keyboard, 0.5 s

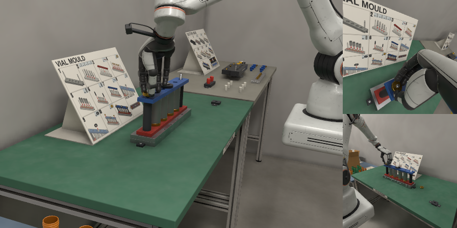R -62 296 1208, -1 100 0, -28 0 96, 23, tips 15 42 174, 30 86 179, 6 86 179, -17 78 173, -39 81 155. Base. Camera 480, 2 30 95, 100 -5 0

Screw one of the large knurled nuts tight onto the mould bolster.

> r3 w2 q3 x23 thumb -8 3 0 index 0 -3 0 middle 0 -4 1 ring 0 -4 0 little 0 -5 0
